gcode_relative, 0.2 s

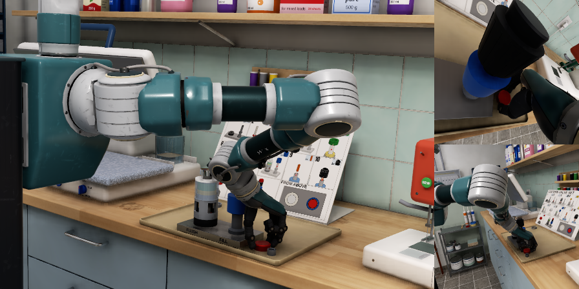R 480 -183 22, 1 0 -100, 92 -40 1, 33, tips 15 21 125, 24 69 126, 6 70 126, -10 40 66, -21 39 59. Base. Camera -618 -881 469, 78 60 -17, 61 -79 4

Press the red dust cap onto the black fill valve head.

G91 G1 X0.1 Y0.0 Z1.3 A0.0 B0.0 C0.0 S16.1
M100 (thumb) 0.9 11.1 -2.9
M100 (index) -0.9 -5.1 -1.4
M100 (middle) 0.0 -5.0 -2.7
M100 (ring) 0.0 0.0 -1.6
M100 (little) 0.4 0.4 -2.8
